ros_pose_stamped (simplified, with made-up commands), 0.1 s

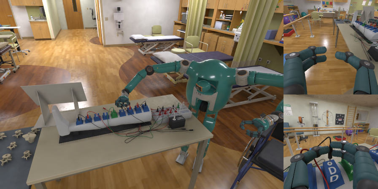R 639 -512 205, 88 48 4, 48 -88 7, 2, tips 0 -11 129, 12 7 130, -12 9 130. L 524 310 253, 69 -67 -28, -70 -72 -1, 19, tips 0 19 130, 12 -17 130, -12 -17 130. Base. Camera 1488 156 912, -76 -44 -49, -51 86 2
right_pose: {position: {x: 0.6386, y: -0.5121, z: 0.2046}, orientation: {x: -0.665, y: -0.196, z: -0.704, w: 0.153}}
right_gripper: {position: 0.0019}
right_thumb: {thumb_x: 0.0000, thumb_y: -0.0111, thumb_z: 0.1289}
right_index: {index_x: 0.0115, index_y: 0.0074, index_z: 0.1303}
right_middle: {middle_x: -0.0115, middle_y: 0.0086, middle_z: 0.1302}
left_pose: {position: {x: 0.5242, y: 0.3099, z: 0.2526}, orientation: {x: 0.740, y: -0.304, z: 0.558, w: 0.221}}
left_gripper: {position: 0.0187}
left_thumb: {thumb_x: 0.0000, thumb_y: 0.0187, thumb_z: 0.1296}
left_index: {index_x: 0.0115, index_y: -0.0173, index_z: 0.1305}
left_middle: {middle_x: -0.0115, middle_y: -0.0170, middle_z: 0.1305}
base: {forward: 0.0000, left: 0.0000, turn_left: 0.000}

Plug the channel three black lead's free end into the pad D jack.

right_pose: {position: {x: 0.6406, y: -0.5110, z: 0.1996}, orientation: {x: -0.665, y: -0.196, z: -0.705, w: 0.152}}
right_gripper: {position: 0.0000}
right_thumb: {thumb_x: 0.0000, thumb_y: 0.0060, thumb_z: 0.1164}
right_index: {index_x: 0.0115, index_y: -0.0064, index_z: 0.1214}
right_middle: {middle_x: -0.0115, middle_y: -0.0063, middle_z: 0.1211}
left_pose: {position: {x: 0.5242, y: 0.3099, z: 0.2528}, orientation: {x: 0.739, y: -0.304, z: 0.558, w: 0.221}}
left_gripper: {position: 0.0186}
left_thumb: {thumb_x: 0.0000, thumb_y: 0.0186, thumb_z: 0.1297}
left_index: {index_x: 0.0115, index_y: -0.0177, index_z: 0.1305}
left_middle: {middle_x: -0.0115, middle_y: -0.0174, middle_z: 0.1306}
base: {forward: -0.0001, left: 0.0001, turn_left: 0.000}
